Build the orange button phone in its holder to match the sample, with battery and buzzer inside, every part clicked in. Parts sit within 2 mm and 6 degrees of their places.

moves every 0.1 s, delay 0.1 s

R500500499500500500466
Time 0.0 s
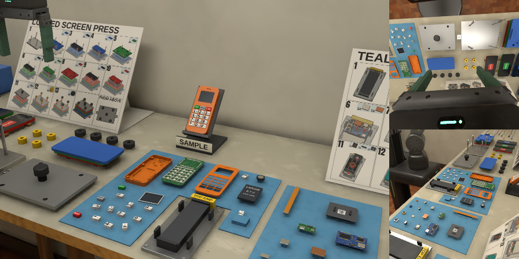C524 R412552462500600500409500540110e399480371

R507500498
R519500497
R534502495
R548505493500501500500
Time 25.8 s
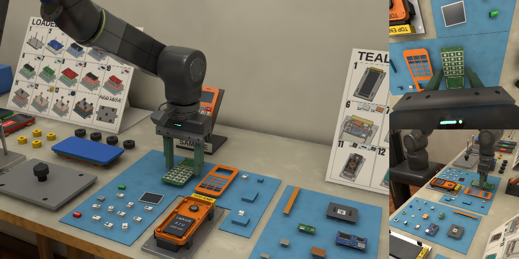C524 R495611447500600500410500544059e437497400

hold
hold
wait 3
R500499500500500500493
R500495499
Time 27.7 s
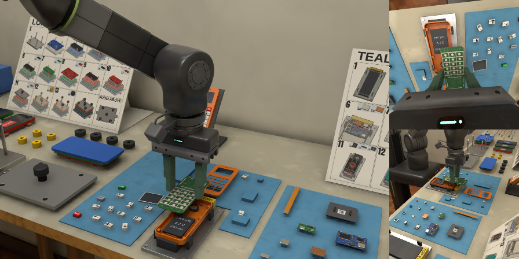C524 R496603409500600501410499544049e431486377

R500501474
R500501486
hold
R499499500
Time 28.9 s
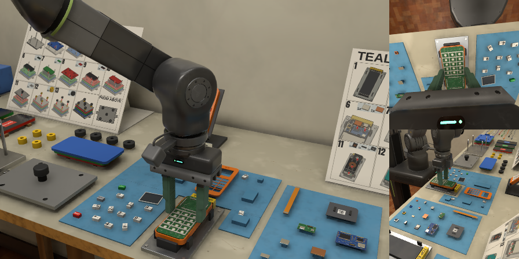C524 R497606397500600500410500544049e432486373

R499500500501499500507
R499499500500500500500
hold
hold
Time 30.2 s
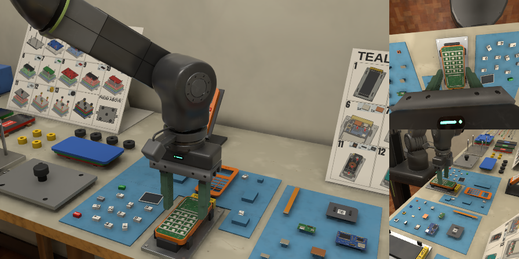C524 R497604397500600500410500544050e431485373

hold
R499501500
R499505500
R499508499
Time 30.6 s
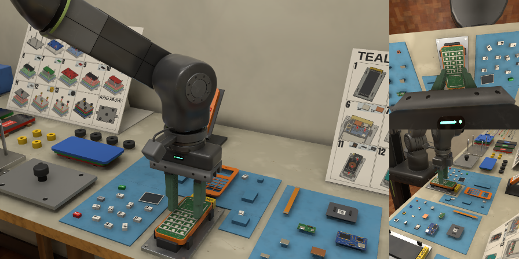C524 R497604397500600500410500544038e431485373

R499506499
hold
hold
R499497500
R498492501
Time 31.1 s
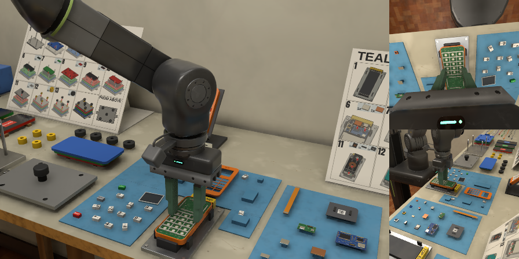C524 R497606397500600500410500544038e432486374

R493492508500499500500
R487496517500497500512
R481499526500496500500
R476500532500495500500
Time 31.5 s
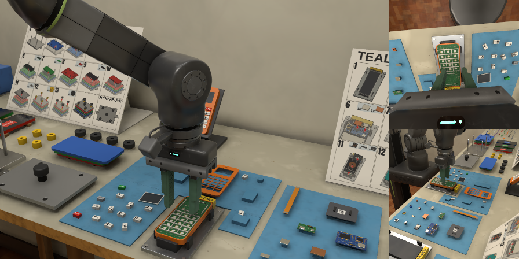C524 R494604401500600500409500542038e429485374

R474503535501495500500
R475506534501495500500
R479509528500495500500
R484509521500496500500
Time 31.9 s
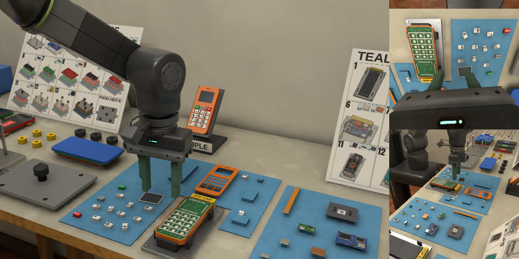C524 R484605416500600500406500535050e425485379

R491505511
hold
hold
hold
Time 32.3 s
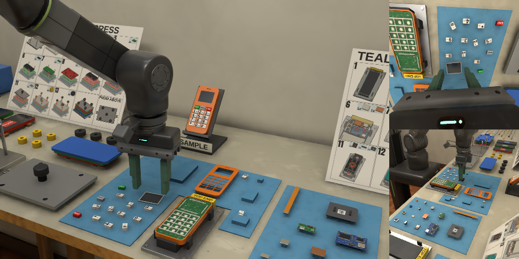C524 R479608422500600500405500532050e425486382

hold
hold
R499509500
R499517500
R500513500
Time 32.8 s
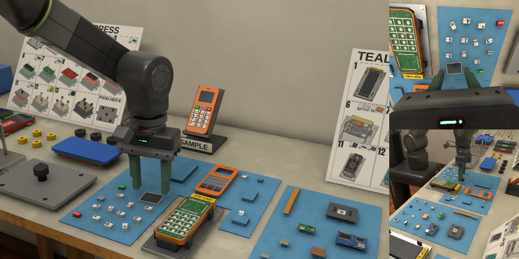C524 R479609421500600500405500532050e425486383

R499504499
R499501499
hold
hold
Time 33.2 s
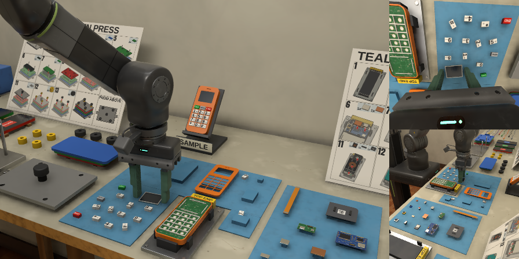C524 R479613422500600500405500532050e427487385

R499499499500500500489
hold
hold
hold
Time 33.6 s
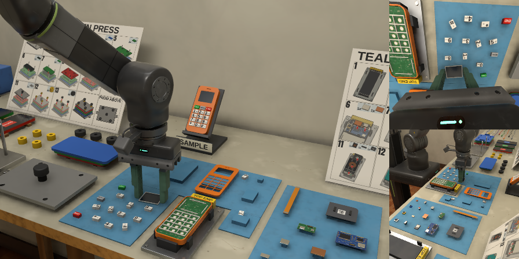C524 R479613421500600500405500532042e427487385

R500498500500500500493
R500494500
R500490499
R506486494501501500500
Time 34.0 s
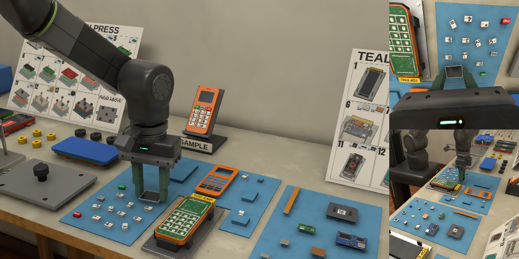C524 R480611422500600500405500532041e427487384

R514482488500503500500
R522483481500504500500
R528487477500505500500
R530493476500506500500
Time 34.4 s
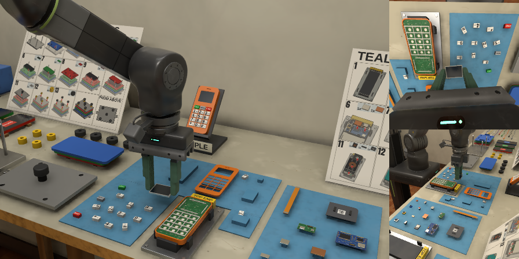C524 R487605415500600501407499536041e427486380

R529498476499505499500
R524500480499504499500
R518500485500503500500
R509500492500502500500
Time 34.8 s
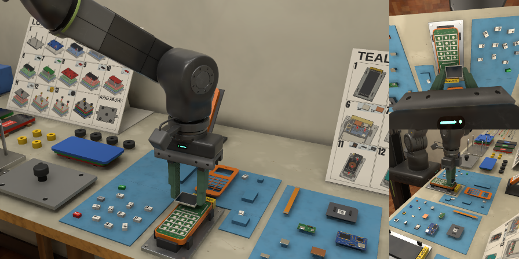C524 R499604406500600500410500543041e432487377

R502500497
hold
R499499500500500499500
hold
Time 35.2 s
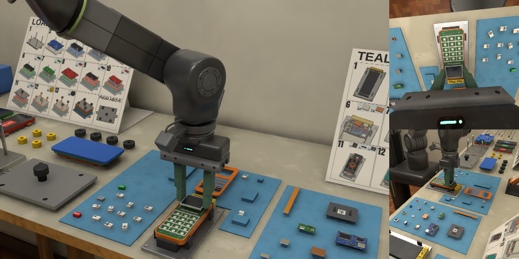C524 R501604405500600500410500544041e434487377

hold
R498502500
R498504500
R499504500
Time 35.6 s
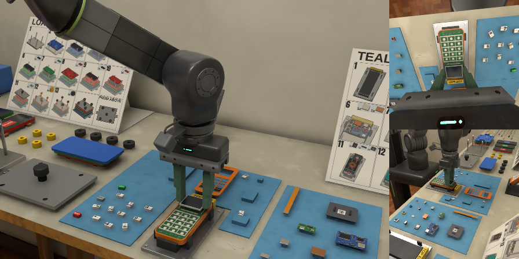C524 R500605405500600500410500544041e434487377

R499503500
hold
R499500500500500500514
R499500500500500500505
hold
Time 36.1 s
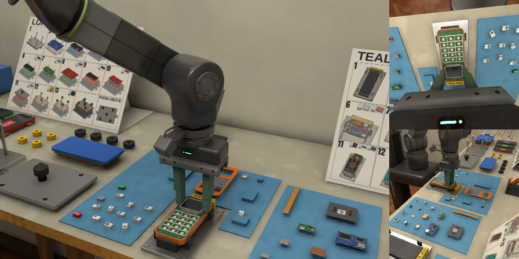C524 R500606405500600500410500544041e435488378

hold
R499499499
R499496499
R499494500
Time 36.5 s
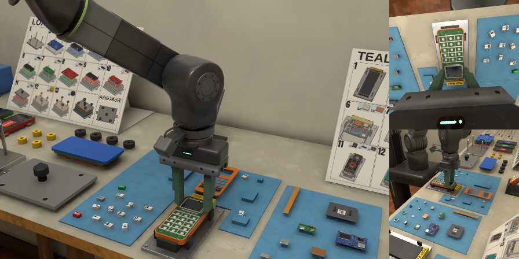C524 R500606405500600500410500544046e435488378

R499495500
R499497500
hold
hold
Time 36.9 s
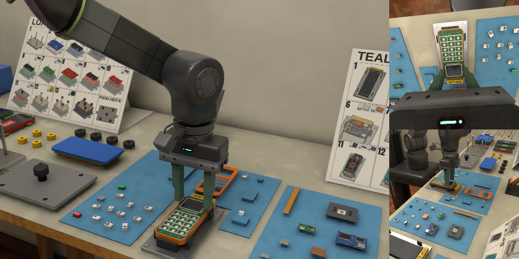C524 R500604405500600500410500544046e434487377

R499499500500500500474
hold
hold
hold
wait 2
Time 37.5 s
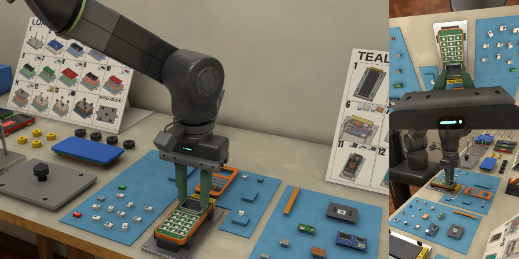C524 R500604405500600500410500544023e434487377

R499500499
R499504499
R499508499
hold
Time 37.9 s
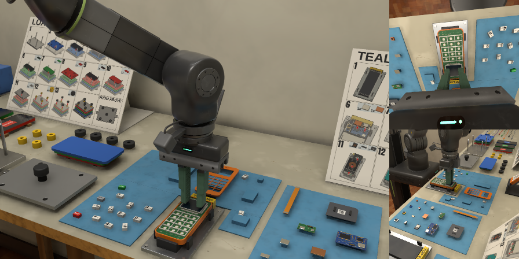C524 R500605405500600500410500544020e434487377

R499502500
hold
hold
R499497500
R498492501
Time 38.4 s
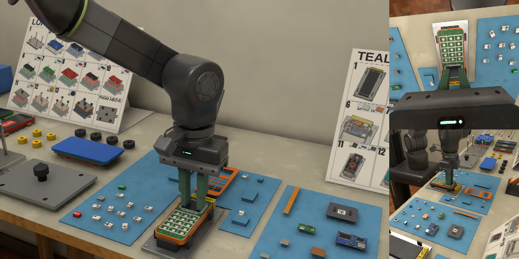C524 R500606405500600500410500544020e435488378

R490492506500499500500
R479495513500497500505
R469498521500495500500
R462500527500494500500
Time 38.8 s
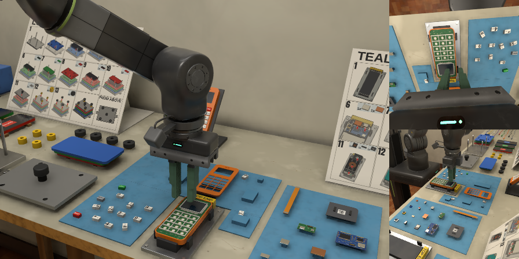C524 R494603409500600500409500541020e431486377

R458503528500493500500
R458504528501493500497
R458507528501494500500
R459509527500494500500
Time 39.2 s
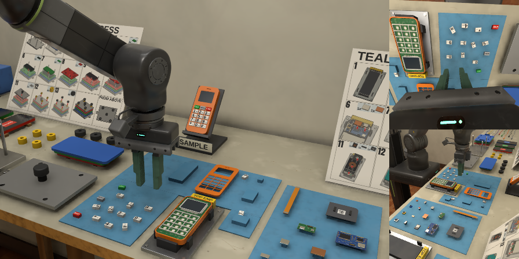C524 R477605422501600500405501531025e423484379

R466509523500495501500
R475507517501496501500
R487505509
hold
